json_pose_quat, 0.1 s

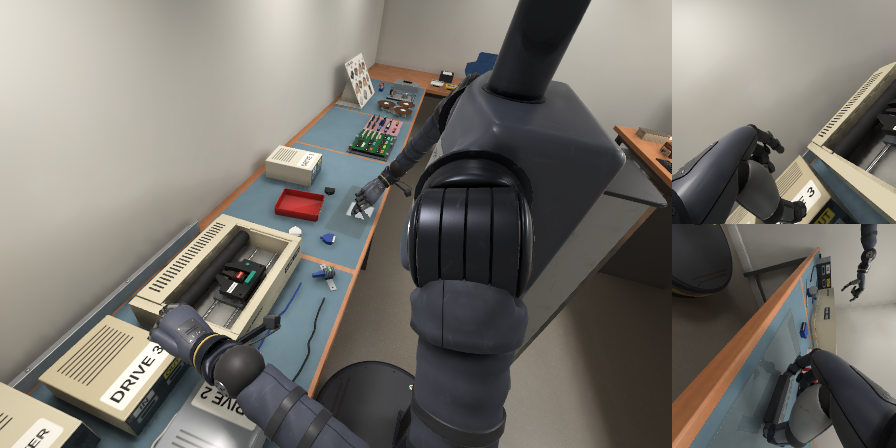R 339 -525 18, 64 -1 -77, 1 100 0, 44, tips 15 7 124, 15 86 125, 6 45 63, -10 43 56, -22 42 51. L 488 262 183, 57 -6 -82, -78 26 -57, 48, tips 15 -4 124, 15 -90 126, 6 -43 74, -10 -40 66, -22 -39 59. Base. Camera 130 491 764, 21 -74 -63, -93 -35 10
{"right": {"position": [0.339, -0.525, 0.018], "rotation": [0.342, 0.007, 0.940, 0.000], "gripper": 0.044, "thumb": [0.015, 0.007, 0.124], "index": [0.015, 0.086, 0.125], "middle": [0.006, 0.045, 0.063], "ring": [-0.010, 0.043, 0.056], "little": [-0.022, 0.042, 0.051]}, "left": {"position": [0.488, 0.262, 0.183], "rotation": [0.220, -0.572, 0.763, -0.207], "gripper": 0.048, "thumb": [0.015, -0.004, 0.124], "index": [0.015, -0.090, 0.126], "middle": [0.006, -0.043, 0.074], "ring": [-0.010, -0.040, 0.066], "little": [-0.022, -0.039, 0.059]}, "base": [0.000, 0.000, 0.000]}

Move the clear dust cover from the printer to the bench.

{"right": {"position": [0.339, -0.524, 0.019], "rotation": [0.342, 0.007, 0.940, -0.001], "gripper": 0.045, "thumb": [0.015, 0.005, 0.124], "index": [0.015, 0.088, 0.125], "ring": [-0.011, 0.044, 0.055], "little": [-0.021, 0.042, 0.051]}, "left": {"little": [-0.021, -0.039, 0.059]}}
